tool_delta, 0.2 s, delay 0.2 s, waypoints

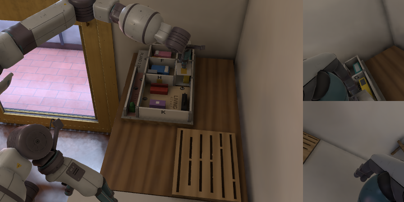R -165 792 428, 0 100 -1, 93 0 -37, 119, tips 21 -14 152, 30 130 154, 6 130 155. L 155 893 1180, 8 99 7, -11 8 -99, 2, tips 21 -45 153, 30 -67 155, 6 -69 154. Base. Camera 1042, 0 70 72, 100 0 0

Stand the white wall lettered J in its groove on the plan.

R500500500500500499500 L498500511496500496498t504478492i499517493m500506497 B500500500
